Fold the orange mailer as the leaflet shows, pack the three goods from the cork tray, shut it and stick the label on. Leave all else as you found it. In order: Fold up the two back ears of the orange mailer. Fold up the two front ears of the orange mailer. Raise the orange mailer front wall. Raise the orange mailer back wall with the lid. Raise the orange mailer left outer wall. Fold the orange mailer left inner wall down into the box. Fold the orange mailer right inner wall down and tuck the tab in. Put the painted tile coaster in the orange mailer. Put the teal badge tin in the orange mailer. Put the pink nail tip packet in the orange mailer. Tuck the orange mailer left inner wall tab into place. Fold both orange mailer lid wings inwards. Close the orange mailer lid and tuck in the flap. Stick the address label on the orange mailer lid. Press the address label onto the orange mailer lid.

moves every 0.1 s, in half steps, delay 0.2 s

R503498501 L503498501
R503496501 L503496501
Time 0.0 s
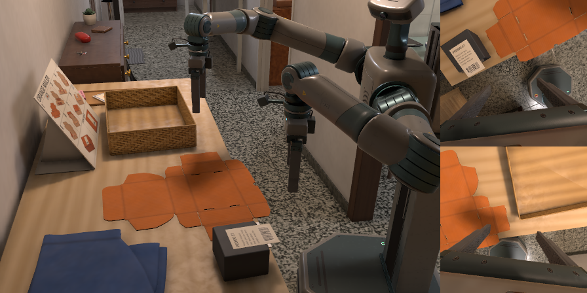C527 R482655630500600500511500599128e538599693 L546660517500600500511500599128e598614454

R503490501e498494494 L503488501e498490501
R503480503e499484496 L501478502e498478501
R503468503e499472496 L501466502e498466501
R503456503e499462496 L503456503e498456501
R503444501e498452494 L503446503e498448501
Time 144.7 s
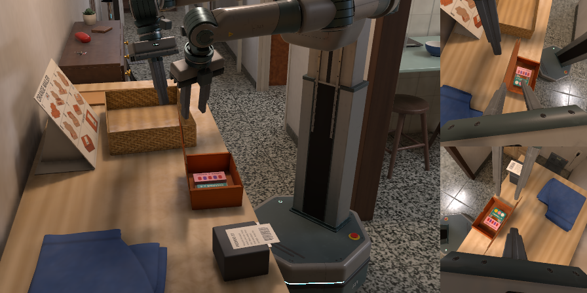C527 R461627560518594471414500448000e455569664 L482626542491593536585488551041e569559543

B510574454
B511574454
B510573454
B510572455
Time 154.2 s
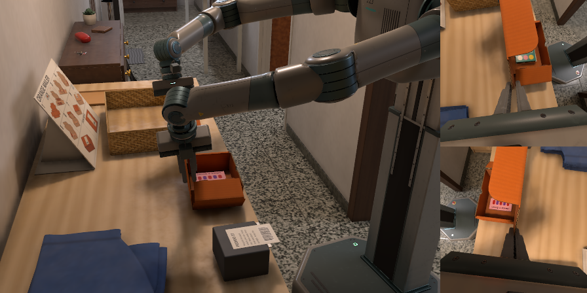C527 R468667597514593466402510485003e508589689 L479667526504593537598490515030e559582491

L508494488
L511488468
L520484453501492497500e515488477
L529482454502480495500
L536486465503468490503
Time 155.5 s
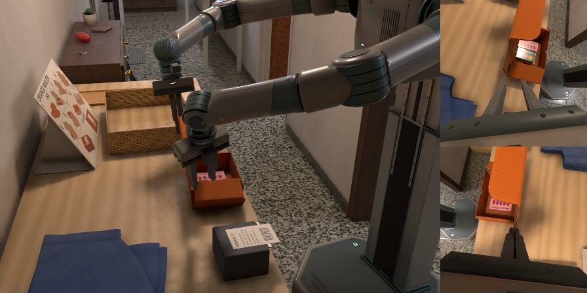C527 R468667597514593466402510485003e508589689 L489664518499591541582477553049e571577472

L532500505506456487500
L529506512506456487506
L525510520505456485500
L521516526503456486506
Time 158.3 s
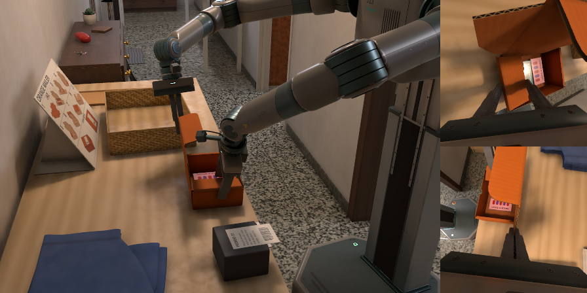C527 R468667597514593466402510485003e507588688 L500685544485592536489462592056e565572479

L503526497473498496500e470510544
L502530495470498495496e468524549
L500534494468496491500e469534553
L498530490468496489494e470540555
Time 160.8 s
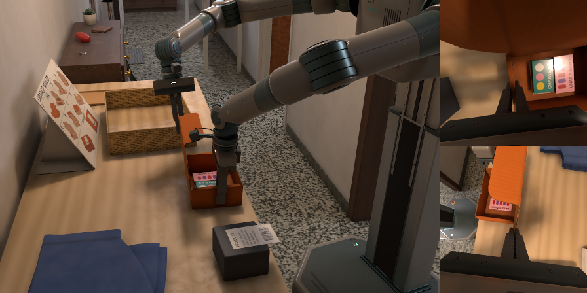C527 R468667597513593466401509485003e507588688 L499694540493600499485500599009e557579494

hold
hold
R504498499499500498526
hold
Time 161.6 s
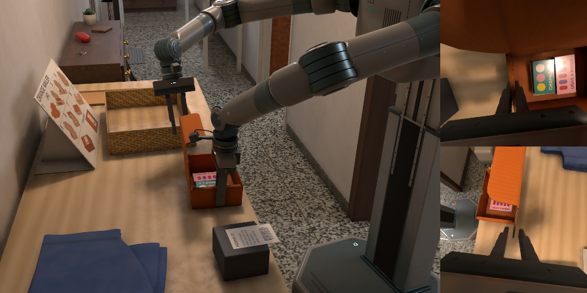C527 R469667597515593466402510485029e507589689 L499695540493600499485500599009e557579494

R493490543
R509488557496508500500
R530492555489518500500
R560498537482528503500
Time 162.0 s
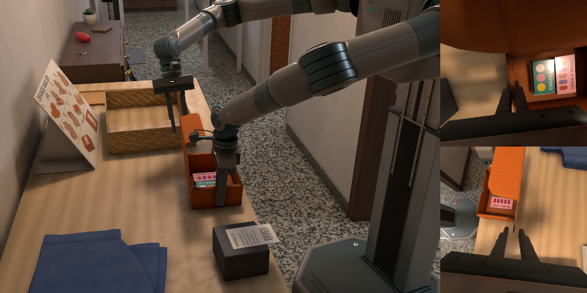C527 R468666603514592464401510487029e509588693 L499695540493600499485500599009e557579494

R578504519478536504495
R589506491474540504500e550508590
R586508468474540504496e543516567
R581510438472540505500e529524536
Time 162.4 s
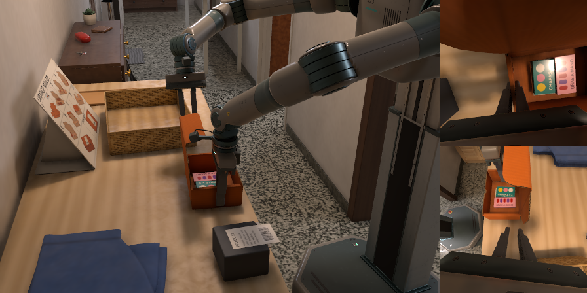C527 R478666607505589454400507503024e517589710 L499695540493600499485500599009e557580494

R574512415472540505496
R569512398472540505500
R568512388471540503496
R566512384471540503500
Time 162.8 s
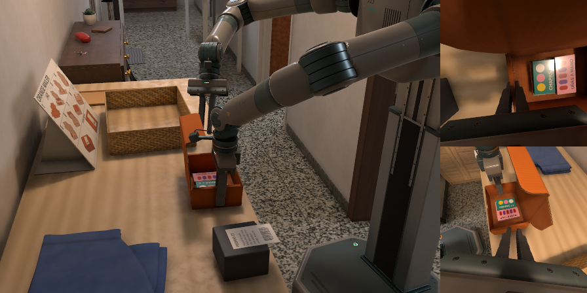C527 R490669595490581442403505525015e521594713 L499695540493600499485500599009e557580494

R564514385472542505500
R561514386472542505500
R558512385472542506496
R549510384474538506500
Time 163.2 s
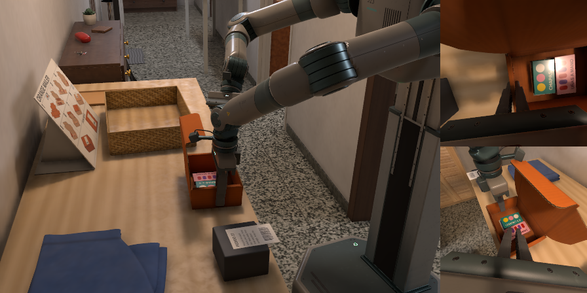C527 R500671576474571435411509544011e524613704 L499695540493600499485500599009e557580494

R542510383479534506495
R531510381483528505500e543610380
R523512384486522503500
R516518397491514504500
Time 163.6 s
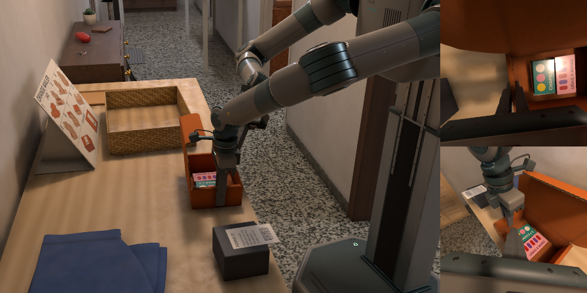C527 R507673557459562433421513559000e532635687 L499695540493600499485500599009e557580494

R511528418494510502500
R506536448
R502538473
R501536491 L504516500
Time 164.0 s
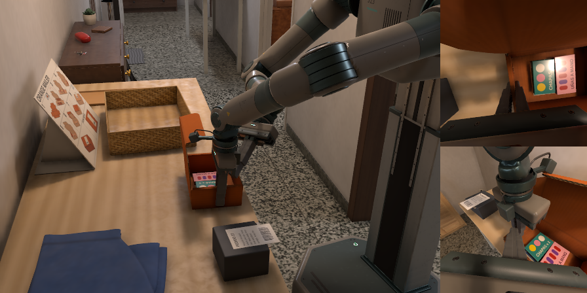C527 R509677543454558433425515564000e537645672 L499695540493600499485500599009e557580494

R501534497 L504518500
R501536497 L503522503
R501538497 L503522503
L503524503
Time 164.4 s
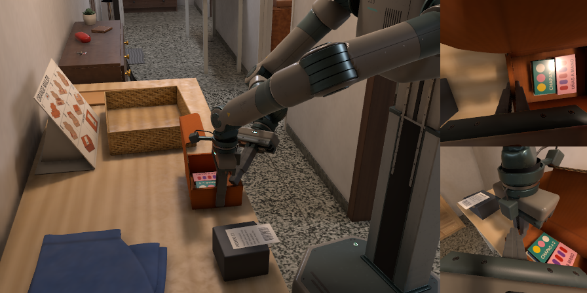C527 R508680542453556432425515564000e539647672 L499696540493600499485500599009e557580494

L503524503
L503526503
L505526502
R502532495
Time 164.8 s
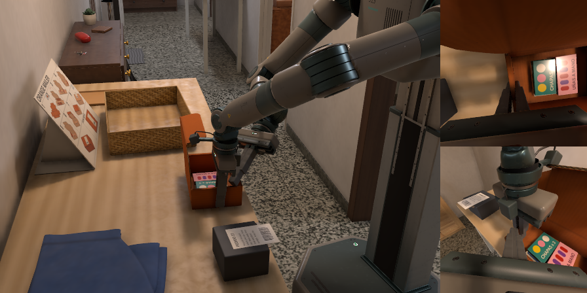C527 R508680542452555432425515564000e540647672 L499697540492600499485500599010e557582495

L505522502
hold
hold
L505510502
L505502502
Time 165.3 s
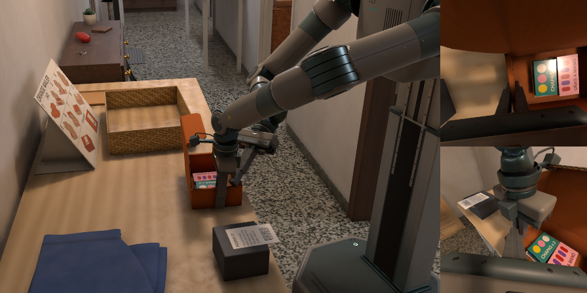C527 R508680542452555432425515564000e540648672 L499698540492600499485499599009e557582494

L505498502
L505496502499500498519
R503530497
R503526497
R503516501e491492495 L501496497
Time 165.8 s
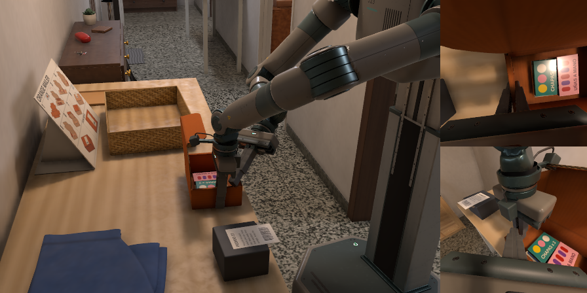C527 R508680542453555431425515564000e540648672 L499697540492600500485499599026e557582494

R503504503e487488494
R505492502e483486496 L499496498
R505482502e483488496
R505476513e486486508
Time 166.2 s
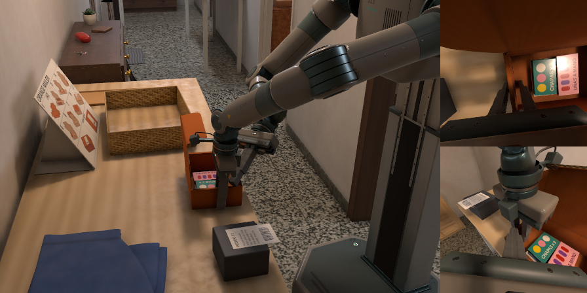C527 R508680542453557432425515564000e538647672 L499697540493600499485500599028e557581494

R505474524e489486521
R504482526e494488522
Re497492514
hold
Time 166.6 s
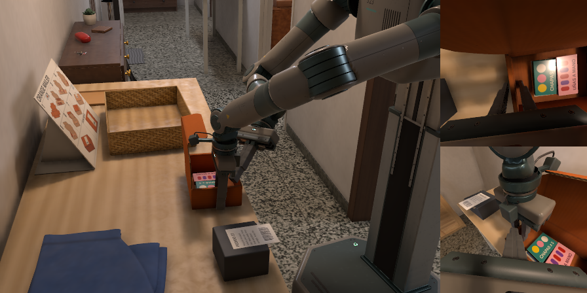C527 R509677544454558433425515564000e537645674 L499697540493600499485500599028e557581494

hold
hold
hold
hold
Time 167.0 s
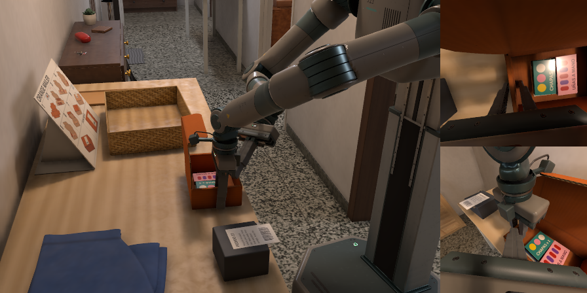C527 R509676545454558433425515564000e537644675 L499697540493600499485500599028e557581494

hold
hold
R503500501 L501500502
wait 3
R498494522502496499500 L507482502499500503500
R496490549504492500500 L513460501498500507500e504464483
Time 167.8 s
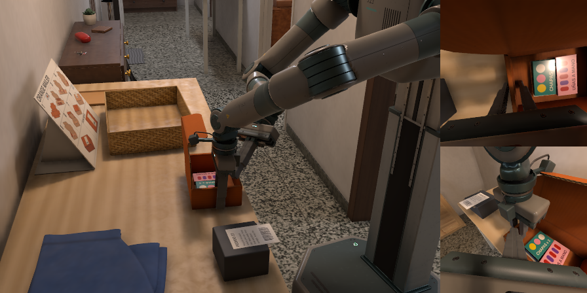C527 R509677545454558433425515564000e537644675 L499697540493600499485500599028e557581495

R490482583509486501500 L518426502497500510500e507438474
R485478609513480499500 L520400501498502511500e511418468
R470474621519474499500 L515392494499510509500e519418460
R459476626523468498510 L509400486501518508500
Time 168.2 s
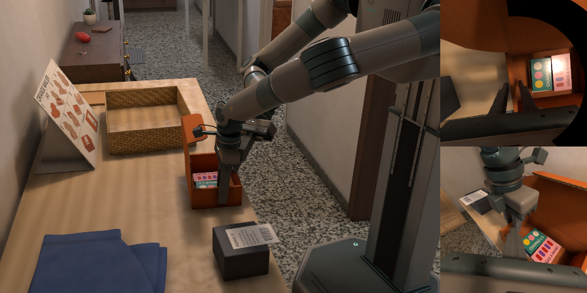C527 R507674559459562433420511559000e533638686 L501685540487599498485500599028e558572491

R447480622525464499507 L502428473504530505500
R442482620527460498500e450340591 L497454465506540504500
R437480619529460497505 L495472459506546504500
R435478620529460497510 L496482457507548506500
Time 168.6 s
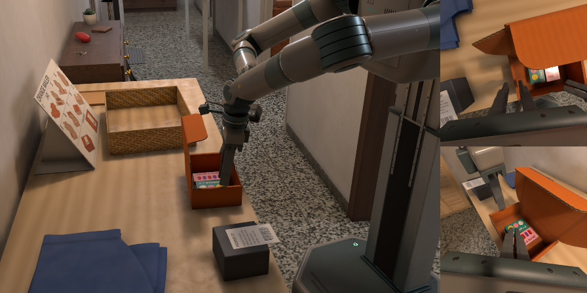C527 R501672576471570435411506545004e526616704 L501674537484599501499498600028e562563483

R435478620528460495500 L497484458505548507500
R434478616528460495506e489418528 L497484458505548507503e532504462
R432478602526460496500e484420515 L495482459505548507500e531504464
R431480581527458498505 L494482457507548506500e530506467
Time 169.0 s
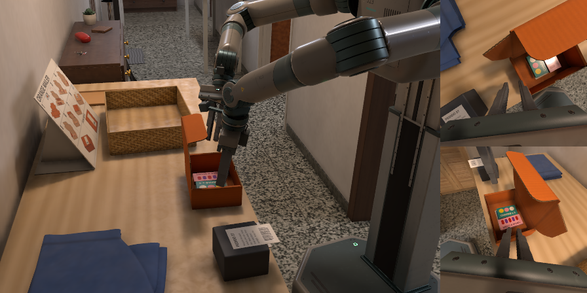C527 R490669596486580442403502525020e522594714 L500672530483598509526496597028e568563476

R425482551527458498500 L495482459507548506500e532514466
R421486524529458497505 L496482457507548506500
R423488496529460497500 L494484462505548507500
R429492478527464498500 L487484466505548507500
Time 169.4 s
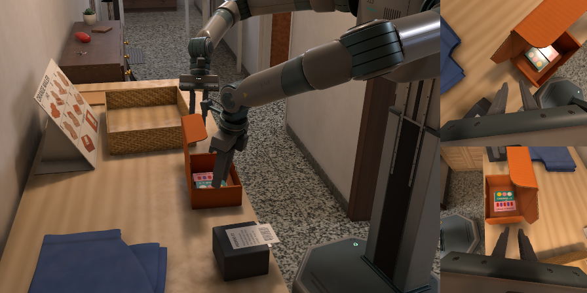C527 R478667607500588453400502503030e518586711 L499669524483597517551494586031e573564470

R456498453519474499500 L480488478505550507500
R483506440 L473490485505550507500
R501508448 L467490492505550507500
R505504470501500502470 L464492495505548507503
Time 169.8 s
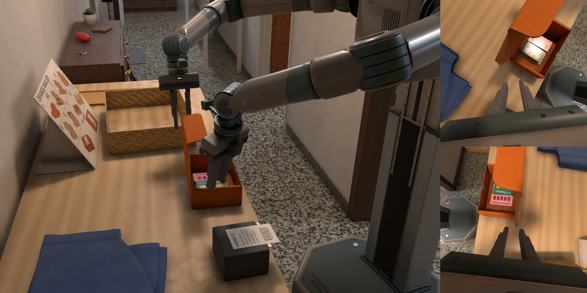C527 R469666602509593464401504486030e509585696 L495667519486596524572493569031e575568468

L464492497505548507500e471534531
L463494497505548507500e464530540
L462492496505548507500e460530546
L460492496505548507500
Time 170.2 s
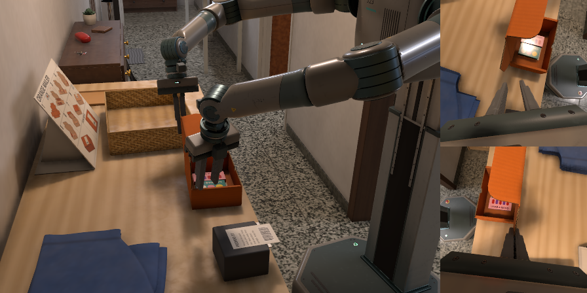C527 R469667598508593465401504486003e508586693 L489666519491595530588494546034e572573471

L463496504505546507500
L464498518505544507494
L471504541504532505500
L480508559
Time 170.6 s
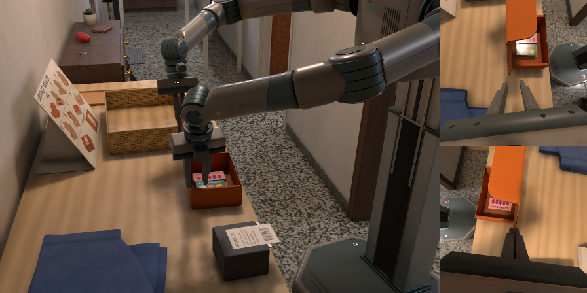C527 R469667598508593465401504486003e508586692 L482665519496594535598496521028e566578479

L492510550
L497504531
hold
hold
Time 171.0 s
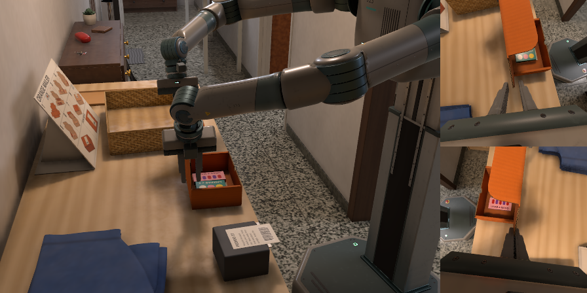C527 R469667598509593465401504486003e508586692 L480667527498593536599497514028e562581486

hold
L504498499500500500472
hold
hold
hold
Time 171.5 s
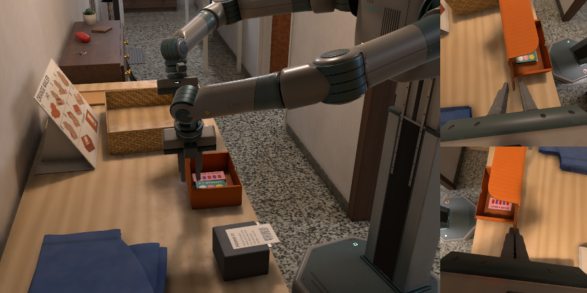C527 R469667598508593465401504486003e508586692 L480667527498593536599497514004e562581486

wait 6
L504498499
hold
hold
R507498502501506504500 L510498498499490503500
R511498502500514506500 L516498498498480505500
R518498502500526506500 L522498502498468507500e529478454
R522498502500538506500 L525498503498460507500
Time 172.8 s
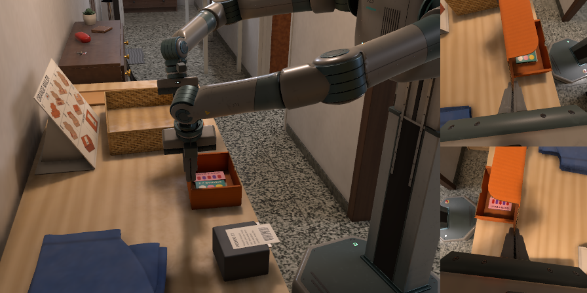C527 R469667598507593465401503488003e509585693 L480667527497593536599497516002e563580483

R526498501500546504500 L526498505500452504500
R526498501500550504500 L526498507500450504500
R527500498500552504500 L525498509501448504500
R526500496498552505500 L525498509501448504500
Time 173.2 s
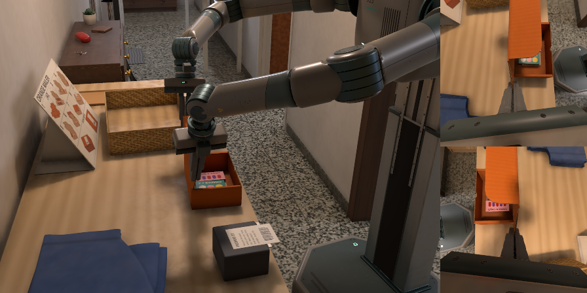C527 R472667598496593464400499508003e511585698 L483667528485593533593501538002e569575475

R526500494497552503500 L524500512501448504500e511466485
R526500494497552503500e499512492 L522500513502448506500e503462492
R525500492497552503500 L520500514502448506500
R524500491497552503500 L521500515501448504500
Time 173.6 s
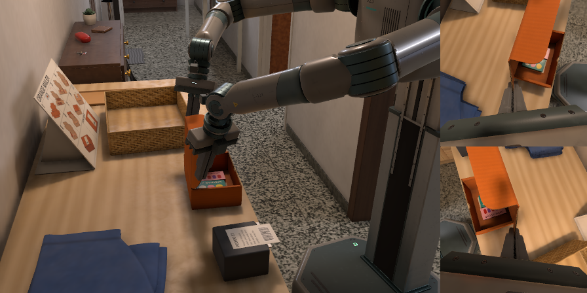C527 R476667597483592466407496536003e512587700 L487667530474592527578504562002e572569471

R523502489497552503500 L519500516502448506500
R521502488497554503500 L518500519502446506500
R520502486495552504500 L516500519504446505500
R520502486495552504500 L514500520504448505500
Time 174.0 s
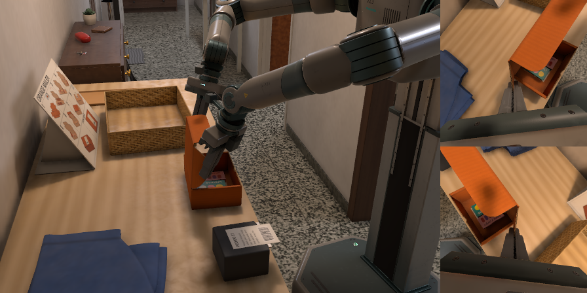C527 R480668595470591471424495565003e512591698 L490668532463591518553505584002e571565471

R518502485495552504500 L512502521504448505500
R518502485495552504500e490530448 L511502522505448507500
R517502483495552504500 L511502522505448507500
R514502482493552505500 L508502520507448506500e480532525
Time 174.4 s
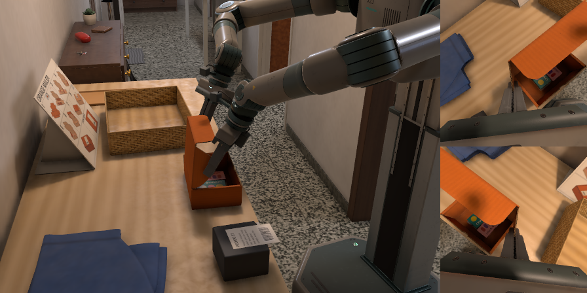C527 R482668593461590478443496582003e511596691 L491668535457590509530505595002e570569473

R514502482493552503500 L506502521507450506500
R512502480493552503500 L504502522507450506500
R512502480493550503500 L504502522507450506500
R510502481493548505500 L504502520507452508500
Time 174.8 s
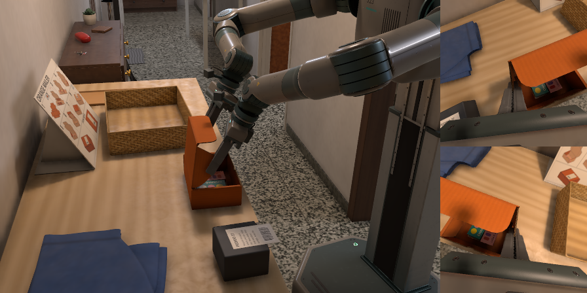C527 R484669590454588487469498595003e509602682 L492668538452588499501502600002e568574476

R513508489493530516500 L508508514502468516500
R514512497493512526500 L514514508498488527500e505542502
R519518503495500536500 L519518503494500534500
R519520505494498539500e517538495 L520520501493502537500
